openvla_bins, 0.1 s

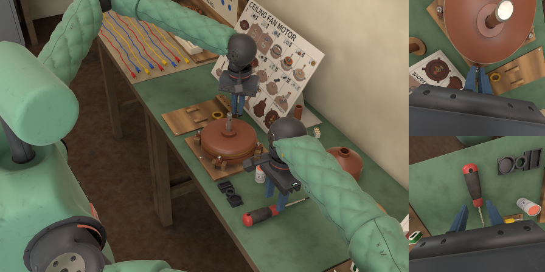R 179 162 1208, -5 78 62, -45 -58 69, 42. L 102 -80 1443, 0 76 65, -95 -20 24, 8. Camera 963, -1 -76 -65

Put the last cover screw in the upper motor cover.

128 128 128 128 128 128 97 128 131 131 128 128 128 12
